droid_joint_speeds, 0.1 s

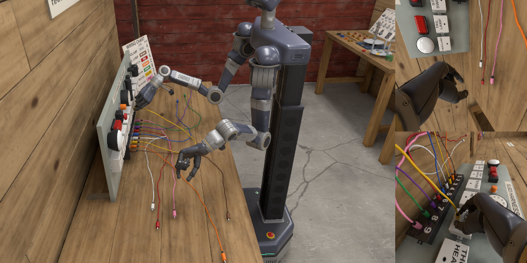R joints -14 36 19 77 34 -71 -114, 656 -83 977, 77 2 -64, -2 100 0, 10, tips 17 30 124, 16 64 126, 6 45 66, -10 42 58, -22 41 52. L joints 72 5 -25 114 27 -64 -88, 421 489 971, 33 69 -64, -90 43 0, 12, tips 15 -27 125, 15 -66 125, 6 -44 75, -10 -40 66, -21 -40 59. Torso joints 635. Base. Camera 424 1415 1733, -5 -85 -52, -100 6 0

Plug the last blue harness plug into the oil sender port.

[0.00, 0.00, -0.03, 0.20, -0.04, -0.15, 0.14, 0.89, -0.012, -0.011, 0.002, -0.002, 0.010, 0.000, 0.000, -0.008, 0.016, 0.000, 0.000, 0.000, 0.000, -0.001, 0.013, 0.00, 0.00, 0.00, 0.00, 0.00, 0.00, 0.00, 0.87, 0.000, 0.000, 0.000, 0.000, 0.000, 0.000, 0.000, 0.000, 0.000, 0.000, 0.000, 0.000, 0.000, 0.000, 0.000, 0.000, 0.000, 0.000, 0.00]
